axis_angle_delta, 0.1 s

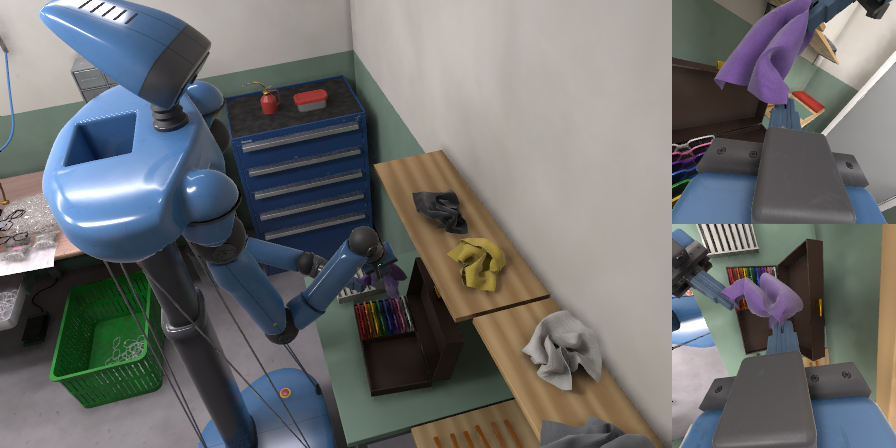R 484 -96 395, 34 31 -89, 94 -4 34, 2. L 418 -32 277, 62 -78 10, -77 -57 29, 2. Base. Camera 201 -1064 1463, 12 75 -66, 97 -24 -9

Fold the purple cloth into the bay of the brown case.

right position: -0.3 -0.6 -0.5; rotation: 0.80 -0.52 -0.30 1.7; gripper: 0.0
left position: -0.1 1.1 1.6; rotation: 0.84 0.49 0.23 6.5; gripper: 0.0
base: 0.0 0.0 0.0
